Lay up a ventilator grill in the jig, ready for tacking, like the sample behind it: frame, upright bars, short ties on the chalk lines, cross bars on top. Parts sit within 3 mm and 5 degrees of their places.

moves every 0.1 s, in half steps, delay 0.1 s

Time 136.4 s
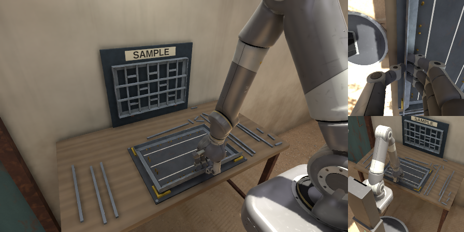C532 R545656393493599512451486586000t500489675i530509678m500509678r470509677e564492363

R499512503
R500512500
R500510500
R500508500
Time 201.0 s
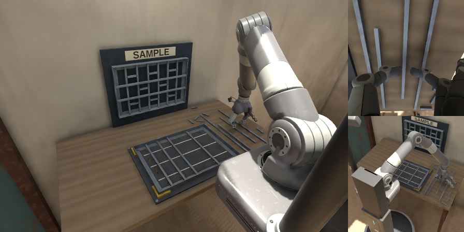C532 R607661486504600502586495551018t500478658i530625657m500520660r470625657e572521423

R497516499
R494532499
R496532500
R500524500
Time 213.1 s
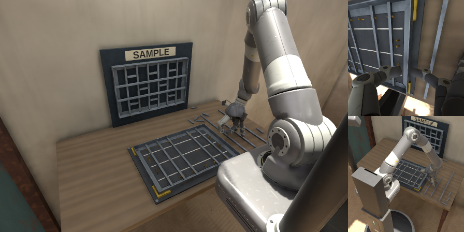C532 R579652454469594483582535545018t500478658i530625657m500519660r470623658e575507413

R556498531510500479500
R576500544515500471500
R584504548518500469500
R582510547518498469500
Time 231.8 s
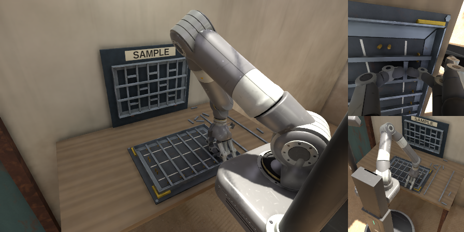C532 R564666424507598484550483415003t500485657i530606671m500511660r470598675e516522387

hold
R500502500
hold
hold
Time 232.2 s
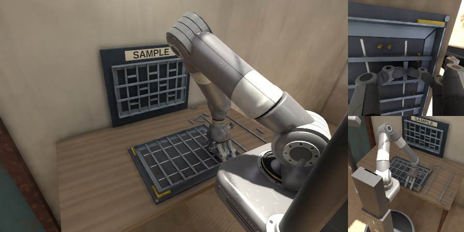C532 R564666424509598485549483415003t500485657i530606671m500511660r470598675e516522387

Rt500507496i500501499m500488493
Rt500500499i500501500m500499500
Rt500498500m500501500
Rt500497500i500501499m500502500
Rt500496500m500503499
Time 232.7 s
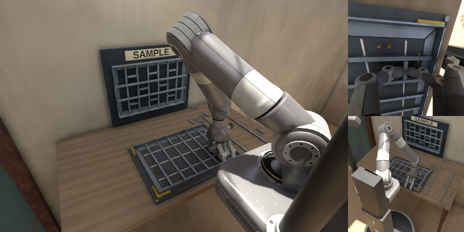C532 R564666424509598485549483415006t500484656i530606672m500513661r470598675e516522387

hold
Rt500496501
Rt500496501
hold
Rt500496502
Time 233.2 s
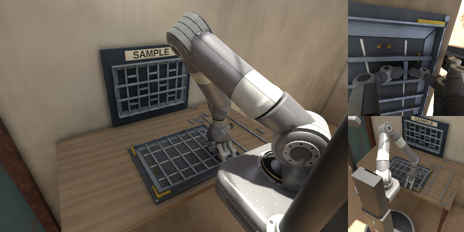C532 R564666424509598485549483415012t500480656i530606671m500516660r470598675e516522387

hold
hold
R503484501t500495502i500509494m500504500r500512493
R512466504t500494503i500514490r500516490
R546460513501500502500t500499501r500516490
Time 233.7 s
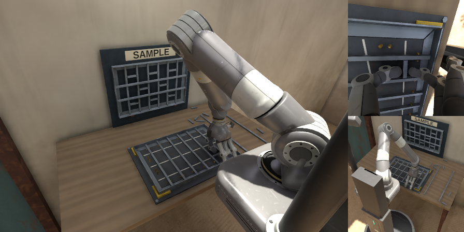C532 R565662424509599485549483415019t500476658i530613667m500518660r470606671e517520385

R580462525501502502500t500502500i500510492r500515489
R600476533501502502500i500507494r500512491
R605490534504502502500r500509493
R606498532504502502500i500503497r500505496
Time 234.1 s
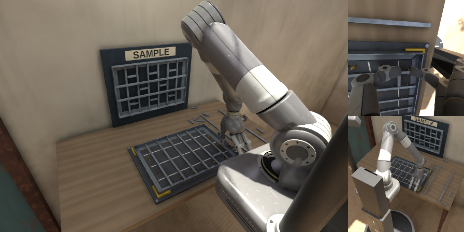C532 R586657431507599487549485414019t500478658i530623659m500520660r470623659e529516397

R607500533503502501500r500502498
R607500533504504500500
R606500532506504501500
R606500532r500503498
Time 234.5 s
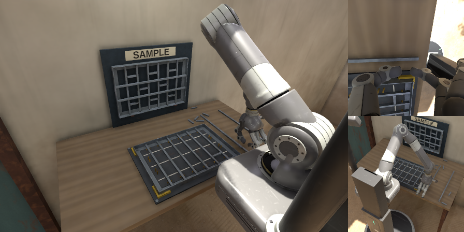C532 R609657438505599489547488412018t500478658i530624657m500520660r470622659e545518411

R607500533503502501500
R605500534506502501500r500502498
R604500533506502501500
R606500532506502501500
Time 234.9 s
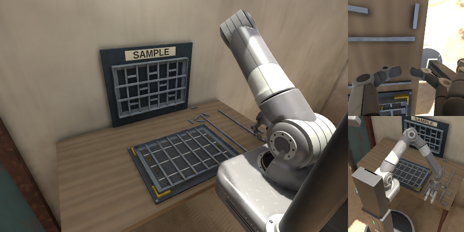C532 R633657445503600492546491411018t500478658i530624657m500520660r470625657e563522421

R604502533506502501500
R594508528504504500500
R577512524
R549518516503500501500
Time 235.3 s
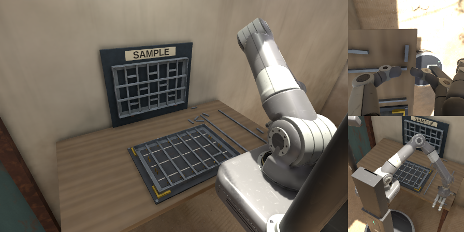C532 R654658452502600494544494410018t500478658i530624657m500520660r470625657e580529428

R525520510503500501500
R509512503
hold
hold
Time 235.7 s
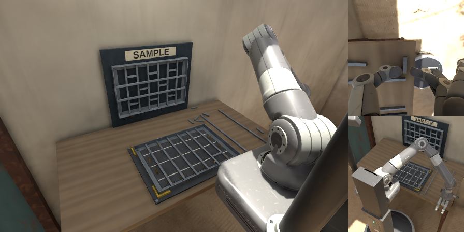C532 R658661453502600495544495410018t500478658i530624657m500520660r470625657e583531429

hold
R499516498
R496530498500498500500
R497532499
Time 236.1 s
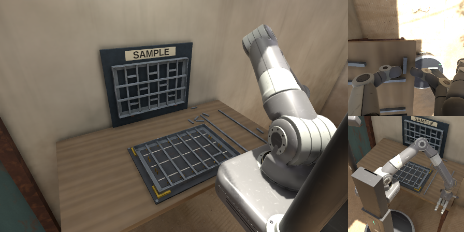C532 R657665453502600495545495411018t500478658i530624657m500520660r470625657e584533430

R498524501
R500518500
R500514500
R500508500
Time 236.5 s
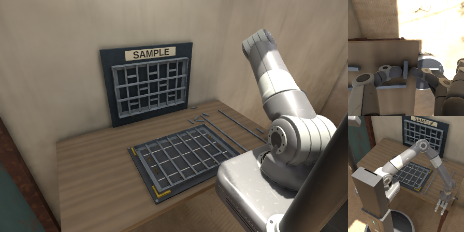C532 R657669453502600495545495411018t500478657i530624657m500520660r470625657e585536431

hold
hold
Rt500504501m500495500
hold
hold
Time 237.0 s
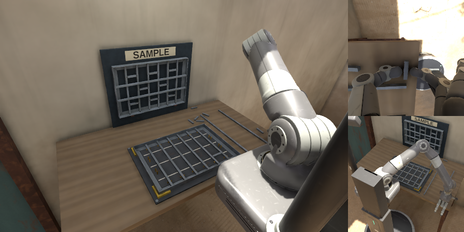C532 R657669453502600496545495411015t500480657i530624657m500518660r470625657e585536431

Rt500503501m500495500
Rt500503501m500495500
Rm500495500
Rt500501499m500496498r500499501
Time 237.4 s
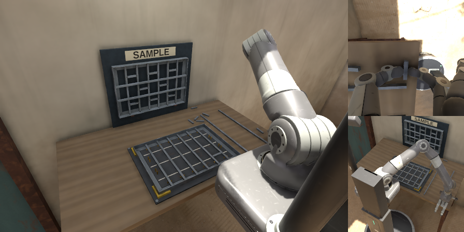C532 R657669453502600496545495411006t500483658i530624657m500513661r470625657e585536431

R501504497t500506496i500494505m500488492r500494505
Rt500512493i500493506m500480486r500493506
Rt500513492i500493506m500478485r500493506
Rt500514493i500492506m500478486r500492506
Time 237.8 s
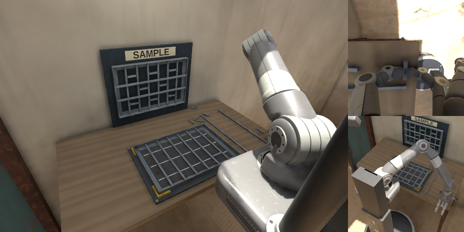C532 R657669453502600495545495411004t500484656i530618662m500511659r470619662e585536431

Ri500492506r500492506
Ri500492506r500492506
Ri500492505r500492505
Ri500492505r500492505
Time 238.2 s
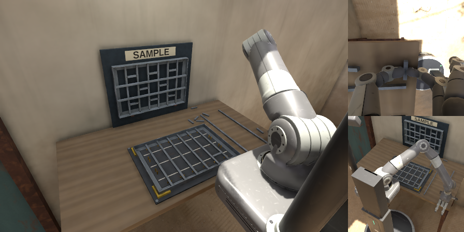C532 R657669453502600495545495411003t500485656i530610669m500511659r470610669e585536431

R499492498i500492505
R499474498i500492504r500493504
R478452492501500497500
R444438479500498496500
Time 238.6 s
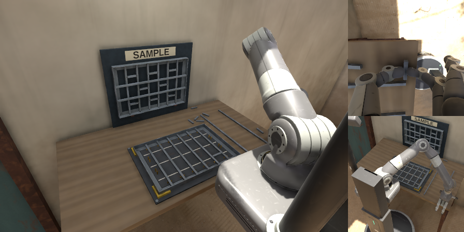C532 R655664452503600495545495411003t500485657i530599674m500511659r470601674e582531429

R414446470500498496500t500513492i500496502m500477485r500497501
R397472462500498496500
R390492459498498494500i500496502r500498501
R387500458497500495500r500496501e400480455
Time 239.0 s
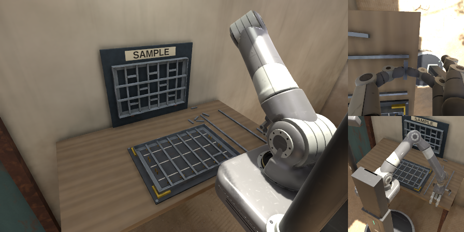C532 R634656444507600496546493411003t500485657i530596676m500511659r470598675e562520419

R387500458497500495500
R390500459498498494500
R390500459498498494500
R390500459498498494500
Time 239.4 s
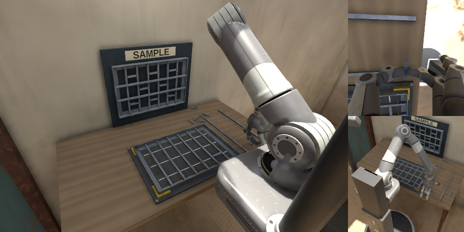C532 R609656435512599495546490412003t500485657i530595676m500511659r470594676e541516406

R389502460498498494500
R387502458
R389500457498500497500
R390500459498498494500
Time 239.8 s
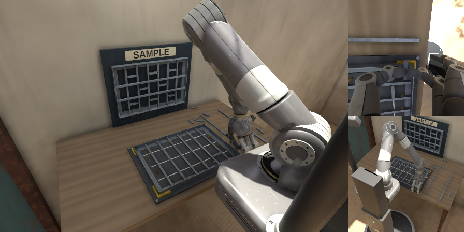C532 R584656426516599495546488412003t500485657i530595676m500511659r470594676e522515387

R389500460498498494500
R387500458500500496500
R390502459500498496500
R390502459498498494500
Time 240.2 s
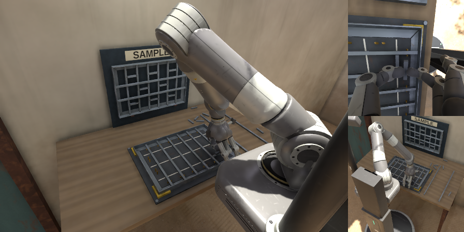C532 R560656417521598495547485413003t500485657i530595676m500511659r470594676e507518362

R394504461
R409508466498500497500
R434514476
R458518487500498500500
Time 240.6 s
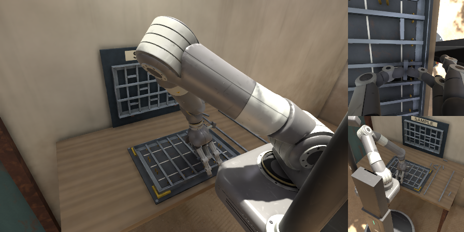C532 R540658409525597494546483413003t500485657i530595676m500511659r470594676e501524344

R478516492500500500500
hold
hold
hold
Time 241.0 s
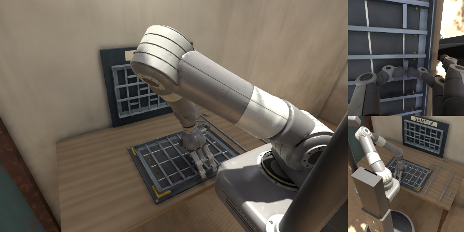C532 R537660408525597494546483413003t500485657i530595676m500511659r470594676e500526343

hold
R500506500
R500512500500498500500
R500514500
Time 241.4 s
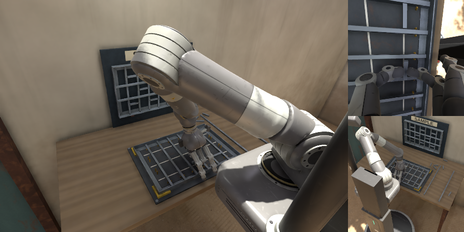C532 R537662408525597494547483413003t500485657i530595676m500511659r470594676e500526343

R498512501
R497510499498500504500
R499508498497500509500
R500508500493500514500
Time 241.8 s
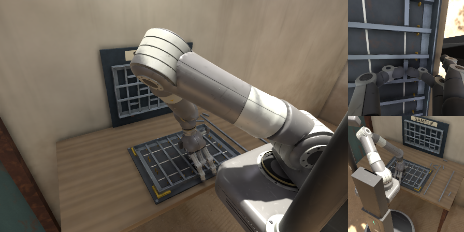C532 R536664408522597493547483414003t500485657i530595676m500511659r470594676e500526347

R503508501489500519500
R504506502489500519500
R504506502493500514500
R501504502495500508500
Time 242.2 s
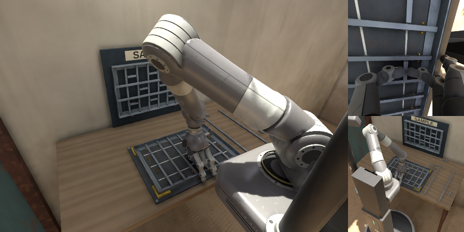C532 R537666408510599486550483415003t500485657i530595676m500511659r470594676e505522360

hold
R500502500
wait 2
Rt500507496m500488493
Rt500500499m500499500
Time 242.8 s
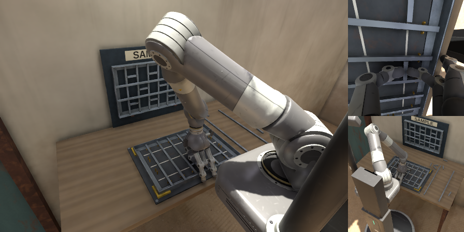C532 R536666408508599485550483415003t500485657i530595676m500511659r470594676e505521361

Rt500498500m500501500
Rt500497500m500502500
Rt500496500m500503499
Rt500496501i500502499m500503499r500502499
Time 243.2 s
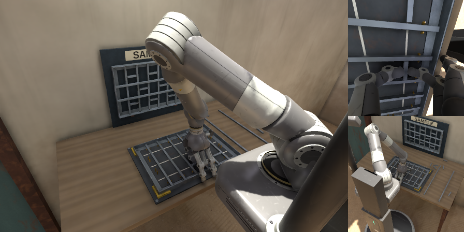C532 R536666408508599485550483415007t500483656i530595676m500514660r470594676e505521361

Rt500496501
hold
Rt500497501
Rt500497502
Rt500497502
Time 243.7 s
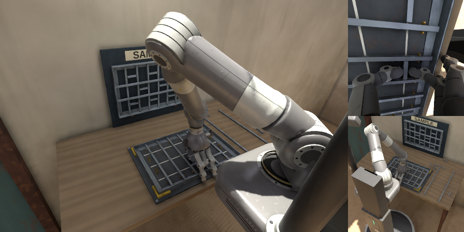C532 R537666408508599485550483415013t500480656i530596676m500517659r470596675e505521361

Rt500497502
Rt500497502
R499492503t500494502i500513493m500502500r500512494
R502474506t500493503i500519489r500519489
R503462531500496500500t500498502i500522486m500503501
R506458572500490500500t500501500i500516489r500517488
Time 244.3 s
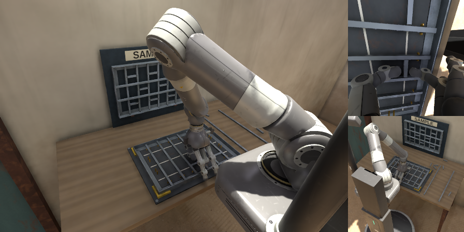C532 R537661411509599486551483416020t500475658i530613666m500518660r470611667e507518360

R511468605500486500500t500503500i500510492r500512491
R513486616501486502500i500506495r500509493
R512498618501486502500
R510500619503484501500t500501500i500502498r500502498
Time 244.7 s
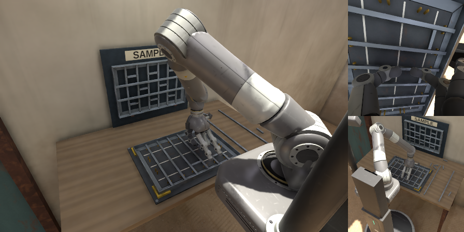C532 R539657436510599487560484422018t500478658i530624658m500520660r470623658e510522375

R512500618504484502500
R512500618504486502500
R512500618504486502500i500503497r500501500
R510500619504484502500
